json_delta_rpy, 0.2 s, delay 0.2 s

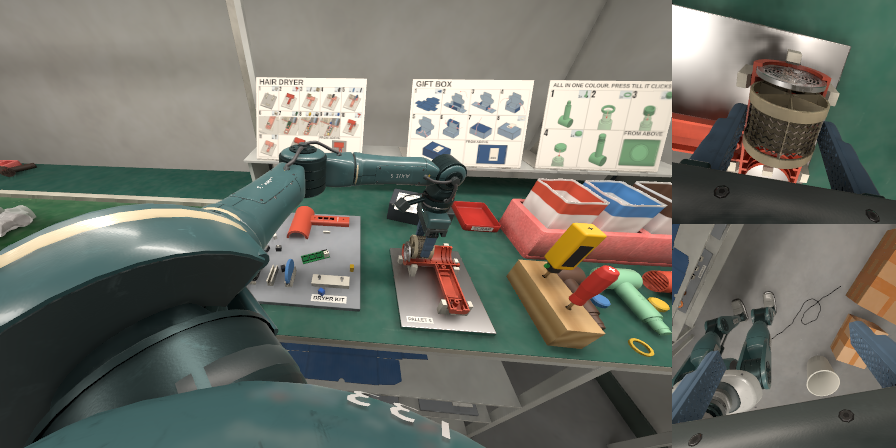R 281 -308 375, 0 0 -100, 0 -100 0, 110. L 560 225 98, 0 0 -100, 75 66 0, 63. Base. Head 47 39. Camera 88 63 522, 53 57 -63, 73 -68 0

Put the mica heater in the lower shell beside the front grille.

{"left": {"position": {"x": -0.5, "y": 0.3, "z": -10.6}, "rotation": {"roll": 0.0, "pitch": 0.0, "yaw": 0.3}, "grip": 0.49}}
